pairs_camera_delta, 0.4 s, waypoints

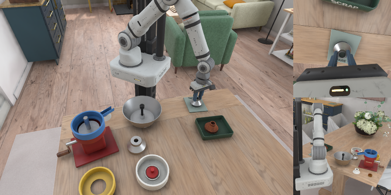R 297 4 1062, -1 75 66, -90 28 -33, 28. Base. Camera 756, 0 -75 -66

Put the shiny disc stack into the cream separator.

position x=-30 y=-39 z=-56 rotation rx=-0.1 ry=-0.1 rz=+0.1 grip=-26 | base forward=+0 left=+0 turn_left=+0.0
